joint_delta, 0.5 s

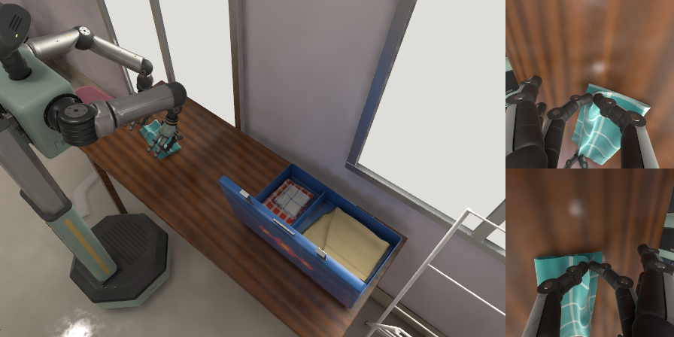R joints 79 11 -124 73 -62 22 -24, 426 -96 43, -42 2 -91, -91 5 42, 0, tips 0 -11 145, 23 78 145, 0 6 147, -23 87 142. L joints 77 14 -121 66 -66 23 -39, 458 129 42, -42 -5 -91, 91 -5 -41, 0, tips 0 14 144, 23 -78 145, 0 -3 146, -23 -77 145. Torso joints 853. Base. Camera -193 -1177 1452, 45 39 -80, 65 -76 0

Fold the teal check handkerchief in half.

R497482492457483550474500t500514493i500501499m500478488r500501499 L498467483442474552472500t500489495i500500500m500518490r500499500 B500500500
